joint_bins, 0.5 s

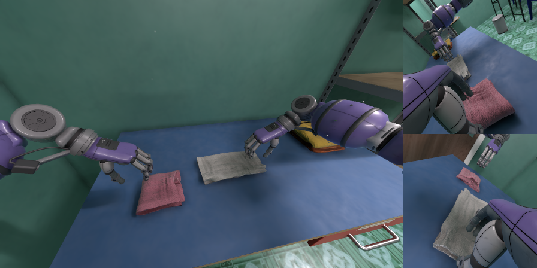R joints 97 71 -64 78 124 -79 -81, 500 -353 827, 2 11 -99, 15 98 11, 48, tips 15 15 124, 21 78 125, 4 78 126, -13 79 122. L joints 117 50 -81 100 119 -65 -53, 488 88 877, -1 -11 -99, 11 99 -11, 54, tips 15 -12 124, 22 -81 125, 4 -81 125, -13 -82 122. Torso joints 304. Base. Head -17 36. Camera 202 -26 1201, 78 -24 -58, -30 -95 0

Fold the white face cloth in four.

124 126 128 125 128 130 124 127 128 128 128 128 128 128 128 128 128 128 128 128 128 128 128 128 128 128 128 143 128 128 128 128 128 128 128 128 128 128 128 128 128 128 128 128 128 128
